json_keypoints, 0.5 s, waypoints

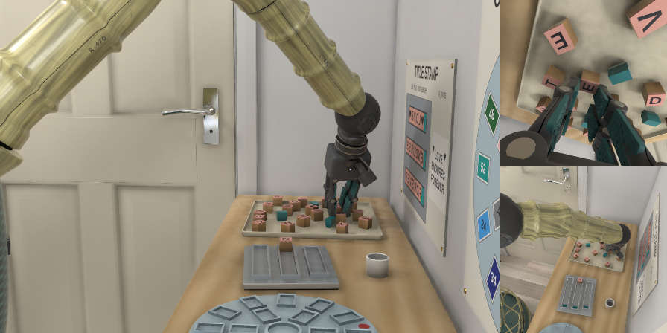R 859 -34 843, 14 43 -89, -95 31 0, 22. Camera 147 -1005 1150, 45 87 -18, 89 -46 -1
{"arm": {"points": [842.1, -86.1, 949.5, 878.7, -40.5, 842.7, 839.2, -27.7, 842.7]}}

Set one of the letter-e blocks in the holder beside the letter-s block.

{"arm": {"points": [841.3, -86.5, 986.4, 875.2, -41.4, 878.8, 839.1, -30.7, 878.5]}}
